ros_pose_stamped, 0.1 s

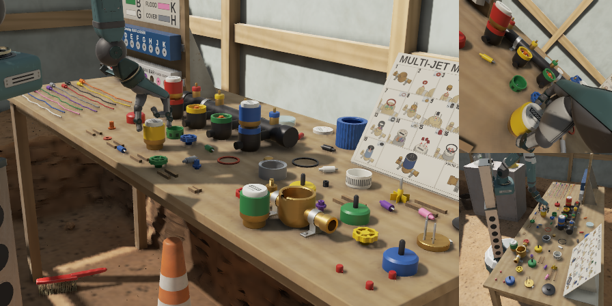R 392 -235 66, 0 0 -100, 79 -61 0, 46, tips 15 5 124, 15 89 126, 6 43 74. Base. Camera -943 -1023 504, 87 37 -32, 39 -92 1
pose: {position: {x: 0.3918, y: -0.2346, z: 0.0655}, orientation: {x: -0.896, y: -0.443, z: 0.001, w: 0.002}}
gripper: {position: 0.0459}
thumb: {thumb_x: 0.0150, thumb_y: 0.0051, thumb_z: 0.1243}
index: {index_x: 0.0147, index_y: 0.0887, index_z: 0.1255}
middle: {middle_x: 0.0062, middle_y: 0.0433, middle_z: 0.0742}
base: {forward: 0.0000, left: 0.0000, turn_left: 0.000}

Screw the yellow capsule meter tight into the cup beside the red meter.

pose: {position: {x: 0.3917, y: -0.2343, z: 0.0657}, orientation: {x: -0.896, y: -0.444, z: 0.001, w: 0.002}}
gripper: {position: 0.0443}
thumb: {thumb_x: 0.0150, thumb_y: 0.0078, thumb_z: 0.1243}
index: {index_x: 0.0147, index_y: 0.0866, index_z: 0.1255}
middle: {middle_x: 0.0063, middle_y: 0.0432, middle_z: 0.0743}
